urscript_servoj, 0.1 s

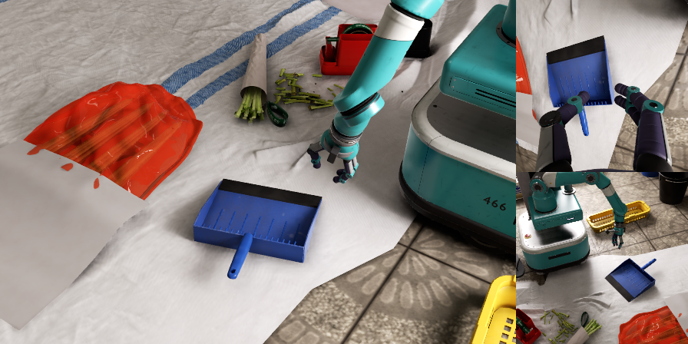R joints -65 73 80 -45 40 -104, 305 359 203, 29 -18 -94, -95 -17 -26, 33, tips 0 -24 122, 10 23 123, -10 23 123. Torso joints 63. Camera -183 1380 1151, 41 -64 -65, -84 -55 1
servoj([-1.1334, 1.2811, 1.3940, -0.7816, 0.6987, -1.8101])
rq_move(175)
set_thumb([0.000, -0.024, 0.122])
set_index([0.010, 0.023, 0.123])
set_middle([-0.010, 0.023, 0.123])
set_torso([0.063])

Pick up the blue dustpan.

servoj([-1.1430, 1.3098, 1.3619, -0.8292, 0.6936, -1.8811])
set_thumb([0.000, -0.025, 0.122])
set_index([0.010, 0.024, 0.123])
set_middle([-0.010, 0.024, 0.123])
